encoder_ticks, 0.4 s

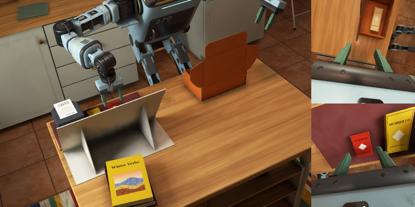R joints 120 80 -91 102 89 -86 22, 459 -489 58, -1 1 -100, -1 -100 -1, 66. L joints 133 39 -73 75 111 -98 -47, 592 206 289, 0 -43 -90, -100 -1 0, 61. Torso joints 311. Base. Camera 1814 -822 1163, -71 28 -64, 43 90 -9
3409,2963,1017,3208,3061,1067,2301,66,3561,2493,1221,2899,3315,934,1517,61,311,0,0,2048

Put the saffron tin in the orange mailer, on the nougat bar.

3391,2949,1012,3194,3052,1090,2300,66,3561,2492,1221,2897,3315,934,1516,61,311,0,0,2048
